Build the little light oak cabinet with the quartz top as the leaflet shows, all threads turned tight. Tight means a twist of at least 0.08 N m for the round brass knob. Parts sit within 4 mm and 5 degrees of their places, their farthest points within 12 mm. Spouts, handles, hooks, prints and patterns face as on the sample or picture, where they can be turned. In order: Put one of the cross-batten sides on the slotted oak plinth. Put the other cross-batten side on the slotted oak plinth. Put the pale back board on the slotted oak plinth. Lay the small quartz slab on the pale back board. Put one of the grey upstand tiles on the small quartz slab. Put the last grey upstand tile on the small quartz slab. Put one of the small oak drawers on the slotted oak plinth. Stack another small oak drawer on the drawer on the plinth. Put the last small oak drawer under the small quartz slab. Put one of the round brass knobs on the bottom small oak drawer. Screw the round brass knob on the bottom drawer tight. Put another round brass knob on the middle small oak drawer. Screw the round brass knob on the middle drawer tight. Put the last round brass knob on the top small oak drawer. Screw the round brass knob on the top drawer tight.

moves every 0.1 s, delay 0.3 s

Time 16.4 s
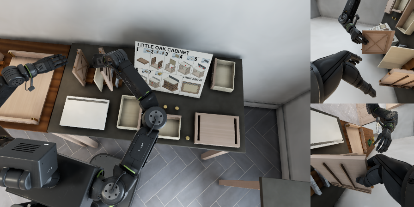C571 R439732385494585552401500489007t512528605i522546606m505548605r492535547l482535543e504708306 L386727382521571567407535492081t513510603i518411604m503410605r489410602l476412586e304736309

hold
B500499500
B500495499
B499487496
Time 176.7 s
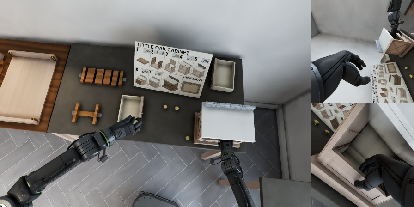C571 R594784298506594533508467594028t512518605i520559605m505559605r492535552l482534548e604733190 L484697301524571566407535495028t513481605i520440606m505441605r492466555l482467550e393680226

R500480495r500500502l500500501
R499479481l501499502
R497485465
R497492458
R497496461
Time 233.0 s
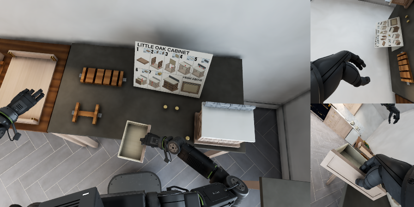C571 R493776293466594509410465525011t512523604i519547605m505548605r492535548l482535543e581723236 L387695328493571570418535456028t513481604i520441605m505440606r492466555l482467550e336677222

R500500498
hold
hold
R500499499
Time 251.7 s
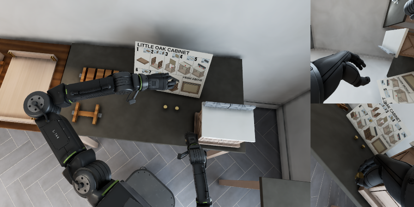C571 R551788298508600505491495599014t513525604i520552605m505553605r492533549l482534544e559750198 L518695343547571553412535531028t513481604i520441605m505440606r492466555l482467550e406677309

R501483480509486485500
R502483479510486485500
R502483479510486485500
R502484479509486486500r499501499
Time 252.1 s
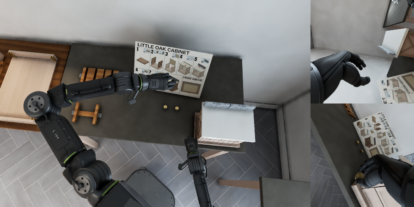C571 R552782292523596519473488596014t513526604i520552605m505553605r492534548l482535543e564749189 L518695343547571553412535531028t513481604i520441605m505440606r492466555l482467550e406677309

R502484480509486486500
R503484480509486486500
R503484480510486485500
R503484480510487486500
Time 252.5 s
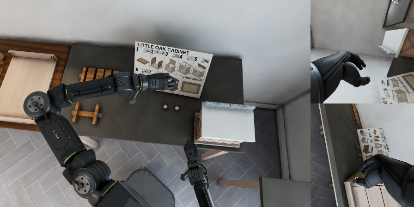C571 R552776285535587534455483588014t513526604i520552605m505553605r492535547l482535543e570747179 L518695343547571553412535531028t513481604i520441605m505440606r492466555l482467550e406677309

R502484481509487486500
R502487483508489488500
R502490486506491490500
R501494491
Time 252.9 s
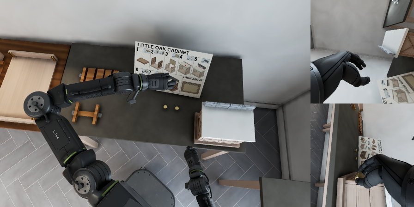C571 R554771280541577548440483579014t513526604i520552605m505553605r491536547l482535543e576743170 L518695343547571553412535531028t513481604i520441605m505440606r492466555l482467550e406677309

hold
hold
hold
hold
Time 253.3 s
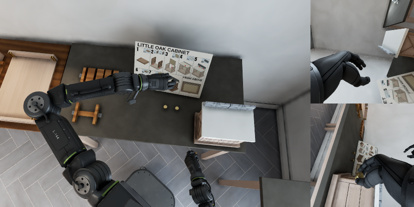C571 R554766275545566560428486568014t513526604i520552605m505553605r491536547l482535543e580739164 L518695343547571553412535531028t513481604i520441605m505440606r492466555l482467550e406677309

R500502499e502502501 L500502498e501503501
R500507499e502507501 L500507498e501508501
R500514499t500513496m500491496e502514501 L500514498e501515501
R500521499e501521500 L500521499e501521500
R500527499e500525500 L500527499e500525500
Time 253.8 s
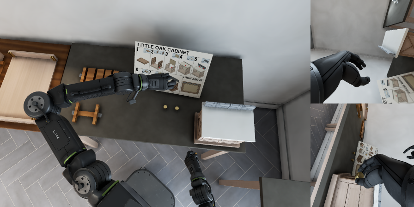C571 R554766275545566561428486568014t513526604i520552605m505553605r491536547l482535543e580739164 L518696343547571553412535531028t513481604i520441605m505440606r492466555l482467550e406677309

R500531499e498527499 L500531499e500527500
R500529499e498526499 L500529498e500526500
R500525498e499525499 L500525498e500524500
R500524498e501524500 L500523498e500524500
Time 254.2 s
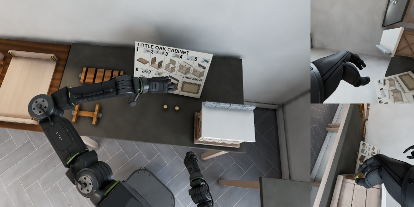C571 R554773275545566560428486568014t513526604i520552605m506553605r491536547l482535543e580745165 L518702343547571553412535531028t513481604i520441605m505440606r492466555l482467550e406683309

R500525498e501525500 L500524498e501524500
R500524499e501525501 L500524498e500525500
R500525499e500526500 L500525498e500525500
R500525499e500526500 L500525498e500526500
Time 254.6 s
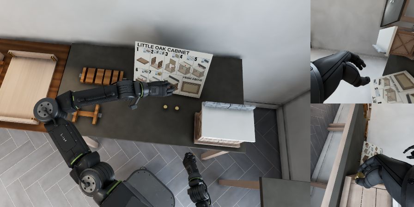C571 R554784275545566561428486568014t513526604i520552605m506553605r491536547l482535543e580754164 L518713343547571553412535531028t513481604i520441605m505440606r492466555l482467550e406692309

R499525499e501526500 L499524498e500526500
R499524499e501526500 L499524499e501526500
R500524498e501525500 L500524499e501525500
R500526498e500526500 L500526499e501525501
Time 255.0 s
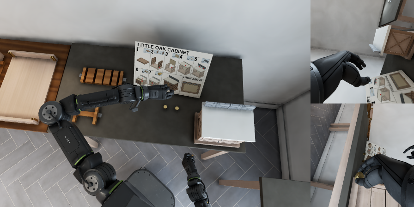C571 R554793275545566561428486568014t513526604i520552605m506553605r491536547l482535543e580763164 L518722343547571553412535531028t513481604i520441605m505440606r492466555l482467550e406701309

R500526499e500526500 L500526498e501526501
R500525499e500526500 L500525498e500526500
R500524499e501525500 L500524498e501525501
R500524499e501525500 L500524499e501525501
